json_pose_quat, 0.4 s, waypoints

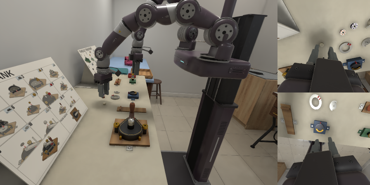R 393 -71 162, 0 0 -100, 33 -94 0, 30. L 566 73 64, 0 0 -100, -47 -88 0, 34. Base. Camera 407 800 387, -5 -92 -38, -100 2 7
{"right": {"position": [0.393, -0.071, 0.162], "rotation": [0.000, -0.986, -0.168, 0.000], "gripper": 0.030}, "left": {"position": [0.566, 0.073, 0.064], "rotation": [0.001, -0.970, 0.244, 0.001], "gripper": 0.034}, "base": [0.000, 0.000, 0.000]}

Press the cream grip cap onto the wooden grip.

{"right": {"position": [0.392, -0.071, 0.162]}, "left": {"position": [0.566, 0.073, 0.057], "rotation": [0.000, -0.970, 0.243, -0.004]}}
